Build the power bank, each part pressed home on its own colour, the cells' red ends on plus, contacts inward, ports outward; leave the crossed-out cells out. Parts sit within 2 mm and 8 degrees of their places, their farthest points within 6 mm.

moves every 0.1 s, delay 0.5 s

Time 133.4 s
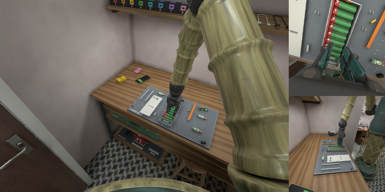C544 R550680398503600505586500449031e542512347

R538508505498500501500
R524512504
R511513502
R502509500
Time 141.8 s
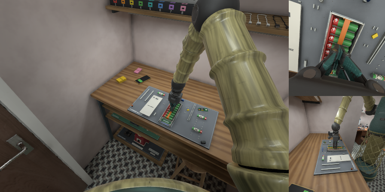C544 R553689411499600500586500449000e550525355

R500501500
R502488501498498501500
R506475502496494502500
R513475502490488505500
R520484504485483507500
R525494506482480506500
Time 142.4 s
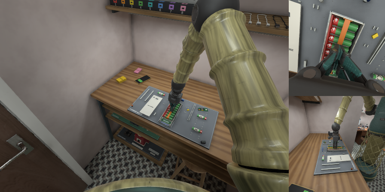C544 R553689411499600500586501449000e550525355

R525499507482479505528
R524499505481479504500
R524498504481479502500
R524499505481479500500
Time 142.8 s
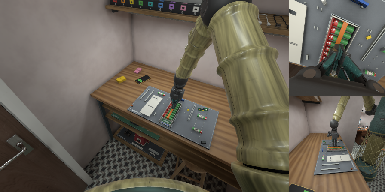C545 R556681412496600492591500458000e557521353

R525500506481479499500
R525502506481479498500
R523505505483480496500
R515509503488485496500
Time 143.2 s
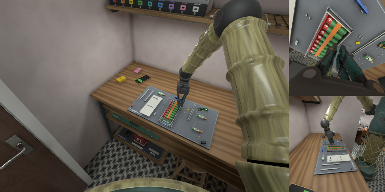C545 R566679414495593464599500488022e569532357

R508512501493491497500
R503510500
R501506500
hold
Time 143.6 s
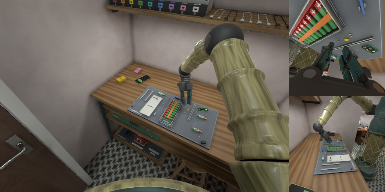C545 R578679416511579440598501520028e568550363

R499501499
hold
hold
hold
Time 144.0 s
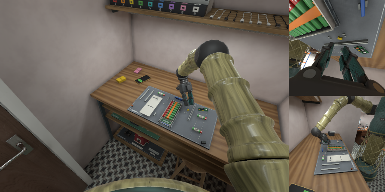C545 R583683417524571434594501534028e564563365

R501500494
R503501489499500500500
R503506489
R502513492
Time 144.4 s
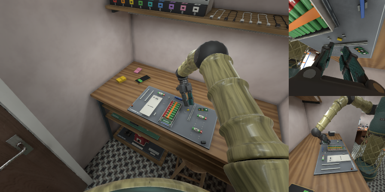C545 R583684417524571434594500535028e564563365

R501517496
R500516499
R499511500
R499505500
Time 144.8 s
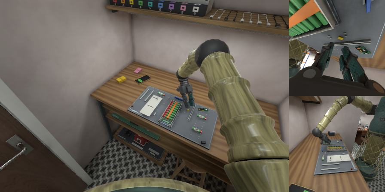C545 R584685415524570433594501535028e564561365

hold
hold
R500500500500500500483
hold
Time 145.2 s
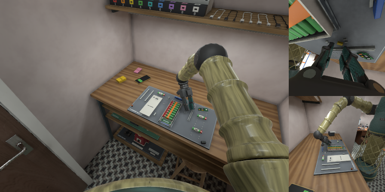C545 R584692413524570433594501534028e564566365

hold
hold
hold
R500500499500500500495
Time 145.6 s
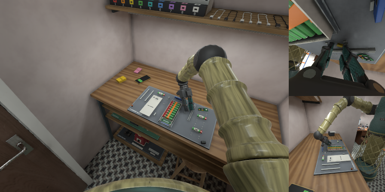C545 R584692413524570433594501535028e564567366

R500500499500500500504
hold
hold
R500493500
R500485500
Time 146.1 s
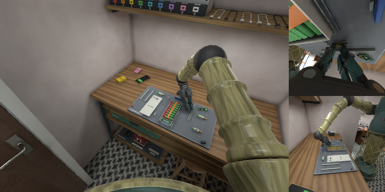C545 R584692413524570433594501535015e564567366

R499474499500501500500
R497468497500503500500
R493473490500512500500
R490484482500521500500
R488494478499527500500
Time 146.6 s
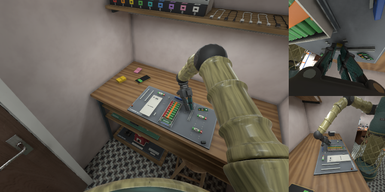C545 R584691413524570433594501535015e564566365

R487499477499529501500
R486500476500530501500
R486499476500530500500
R486499475500531500500
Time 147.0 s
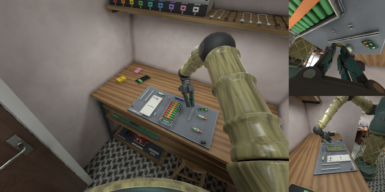C545 R582679410516571431597500523015e566555364

R486500476500531500500
R486500477500530500500
R487501478500529501500
R489506481500524501500
